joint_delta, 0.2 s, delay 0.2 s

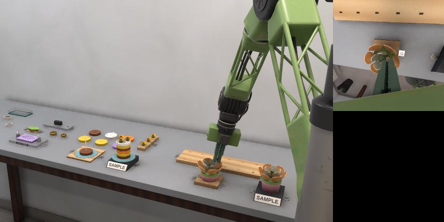R joints 0 35 111 19 33 -1, 798 39 79, 5 17 -98, -25 -95 -18, 3. Torso joints 571. Base. Camera -390 433 695, 93 -16 -32, -17 -99 2

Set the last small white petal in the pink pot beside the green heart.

R500506498496503499497 B500500500
